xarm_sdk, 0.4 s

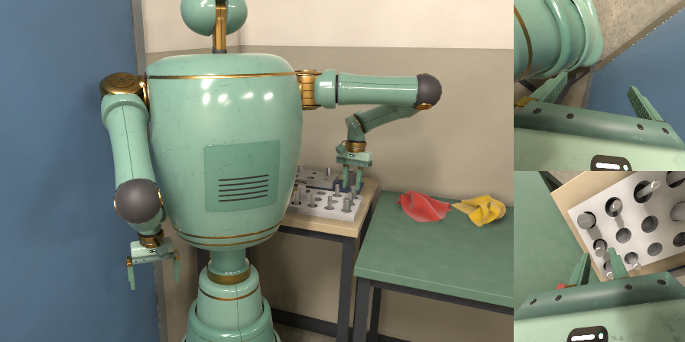R 152 -472 942, -6 8 -100, 78 62 0, 34. L 33 205 775, 0 0 -100, 0 100 0, 110. Base. Camera -1053 256 1448, 90 -29 -31, -31 -95 0
right.set_servo_cartesian([152.4, -471.6, 941.9, 180.0, -5.5, 128.5])
right.set_gripper_position(259)
left.set_servo_cartesian([33.3, 205.3, 774.6, -180.0, -0.2, 179.9])
left.set_gripper_position(850)
base.move(0.0, 0.0, 0.0)

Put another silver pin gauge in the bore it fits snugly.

right.set_servo_cartesian([152.4, -472.3, 911.2, 179.9, -5.5, 128.5])
left.set_servo_cartesian([33.4, 205.4, 774.5, -180.0, -0.2, 179.9])
